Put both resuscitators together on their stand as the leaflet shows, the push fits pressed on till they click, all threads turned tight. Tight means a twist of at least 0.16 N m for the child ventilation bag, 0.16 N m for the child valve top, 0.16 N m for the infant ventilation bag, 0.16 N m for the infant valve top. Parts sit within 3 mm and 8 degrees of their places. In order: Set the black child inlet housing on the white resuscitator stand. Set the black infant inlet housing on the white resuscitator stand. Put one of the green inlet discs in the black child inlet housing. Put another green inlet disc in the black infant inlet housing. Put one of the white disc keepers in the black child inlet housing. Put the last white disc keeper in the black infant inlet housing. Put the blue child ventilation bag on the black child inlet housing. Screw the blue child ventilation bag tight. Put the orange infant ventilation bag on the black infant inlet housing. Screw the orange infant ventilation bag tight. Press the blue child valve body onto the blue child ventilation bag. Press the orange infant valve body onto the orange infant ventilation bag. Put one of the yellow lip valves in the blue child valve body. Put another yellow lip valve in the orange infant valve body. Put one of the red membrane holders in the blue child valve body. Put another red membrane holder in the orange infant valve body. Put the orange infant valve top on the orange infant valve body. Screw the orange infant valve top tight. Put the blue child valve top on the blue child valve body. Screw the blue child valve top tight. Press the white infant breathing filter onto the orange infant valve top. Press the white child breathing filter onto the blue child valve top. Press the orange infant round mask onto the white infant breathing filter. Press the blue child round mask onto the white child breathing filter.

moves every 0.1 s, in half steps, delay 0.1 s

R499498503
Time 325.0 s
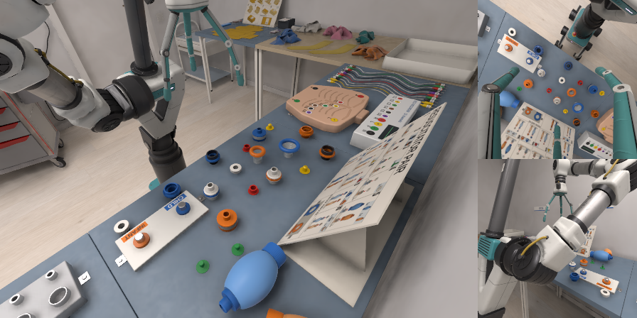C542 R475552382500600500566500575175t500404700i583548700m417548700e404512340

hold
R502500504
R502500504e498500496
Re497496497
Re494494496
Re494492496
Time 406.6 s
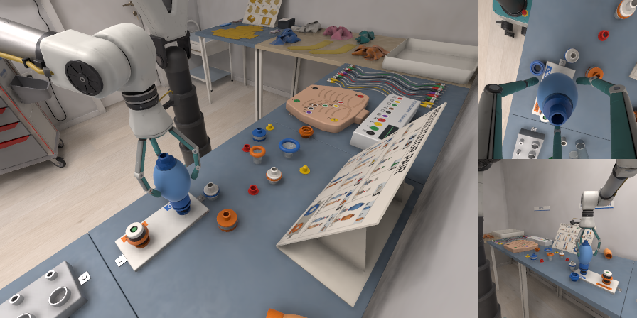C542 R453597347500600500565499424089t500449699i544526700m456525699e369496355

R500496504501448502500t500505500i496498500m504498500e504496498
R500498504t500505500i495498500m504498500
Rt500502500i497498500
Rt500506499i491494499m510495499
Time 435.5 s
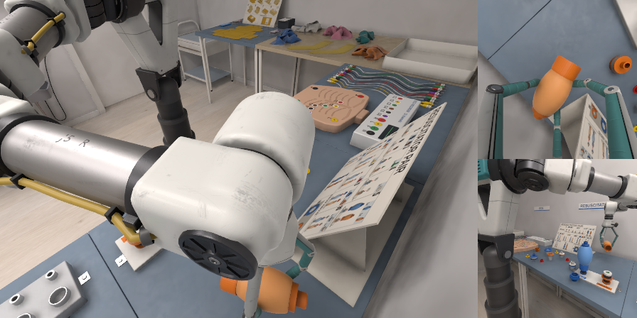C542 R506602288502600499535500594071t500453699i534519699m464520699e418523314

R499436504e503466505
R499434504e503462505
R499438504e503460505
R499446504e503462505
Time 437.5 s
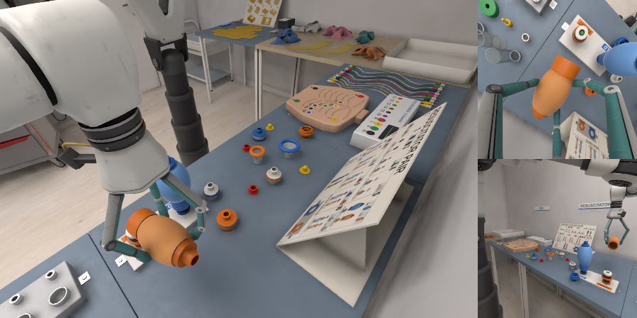C542 R464585302502600498558501581072t500452699i534518699m464519699e387512348

hold
hold
hold
hold
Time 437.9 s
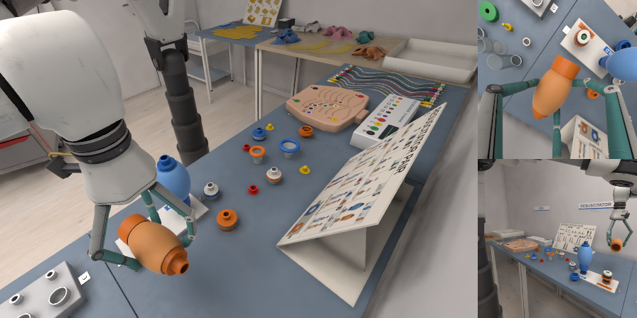C542 R462586299502600499559499581072t500452699i535518699m465519699e385512350

hold
hold
hold
hold
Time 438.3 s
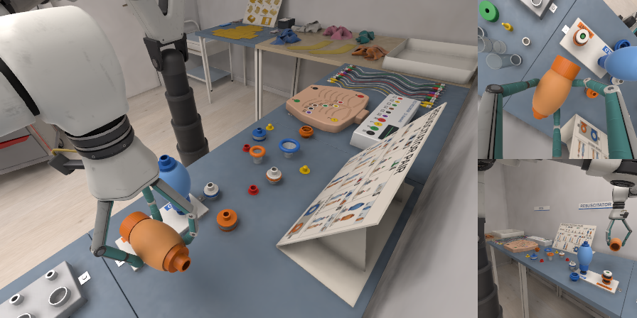C542 R463586300502600499559500581072t500452699i535518699m465519699e386512350

hold
hold
R495474507495496498500
R489454514488490495500
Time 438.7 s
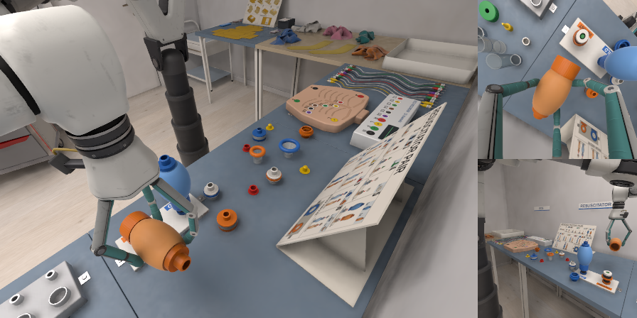C542 R463586300502600499559500581072t500452699i535518699m465519699e386512350

R476442523477480490500
R462448535467472483500
R449462544457470473500
R441474551451470462500
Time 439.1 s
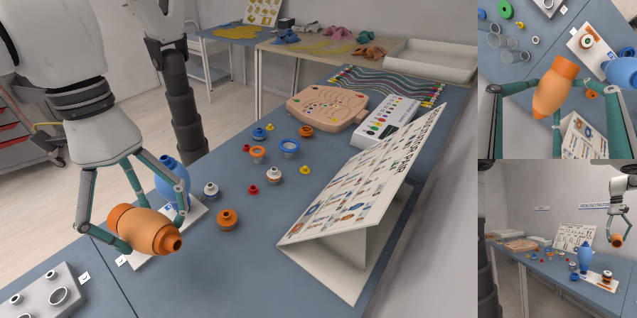C542 R459578303510598485549509587072t500452699i535518699m465519699e374509352

R438488554452474450500
R439494556459478442500
R442502557467484436500
R443506552473490435500
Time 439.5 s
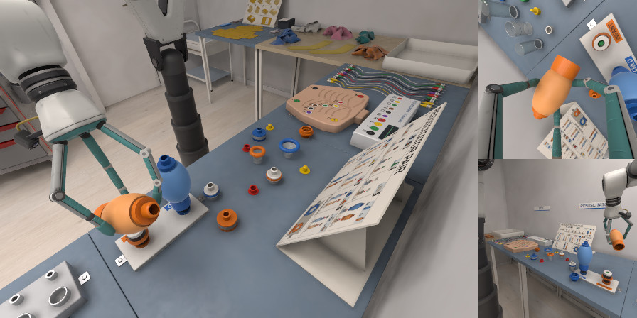C542 R450575309540584463540520589072t500452699i535518699m465519699e343498365

R454506542482494444500e431428571
R466506531489496456500e464456543
R480506522493498468500e490462516
R483508515493500474500e508460498
